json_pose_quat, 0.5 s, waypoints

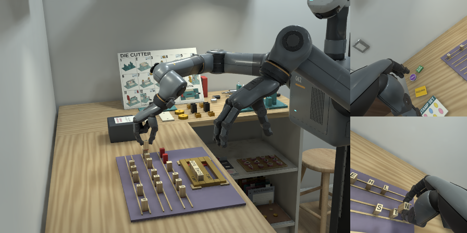R 627 -217 911, 1 1 -100, 94 -35 1, 4, tips 16 31 123, 25 60 125, 6 44 68, -13 41 60. L 504 337 1110, 0 0 -100, -100 0 0, 96, tips 17 13 122, 29 -106 123, 6 -107 125, -18 -107 121. Camera 875 1169 1449, -24 -92 -31, -96 26 -4
{"right": {"position": [0.627, -0.217, 0.911], "rotation": [0.000, 0.820, 0.572, 0.006], "gripper": 0.004, "thumb": [0.016, 0.031, 0.123], "index": [0.025, 0.060, 0.125], "middle": [0.006, 0.044, 0.068], "ring": [-0.013, 0.041, 0.060]}, "left": {"position": [0.504, 0.337, 1.110], "rotation": [0.001, 0.707, -0.707, 0.000], "gripper": 0.096, "thumb": [0.017, 0.013, 0.122], "index": [0.029, -0.106, 0.123], "middle": [0.006, -0.107, 0.125], "ring": [-0.018, -0.107, 0.121]}}

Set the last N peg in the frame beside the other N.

{"right": {"position": [0.512, -0.125, 0.908], "rotation": [-0.006, 0.820, 0.572, 0.003], "gripper": 0.000, "thumb": [0.018, 0.037, 0.122], "index": [0.024, 0.055, 0.123], "middle": [0.006, 0.044, 0.067]}, "left": {"rotation": [0.000, 0.707, -0.707, 0.000]}}
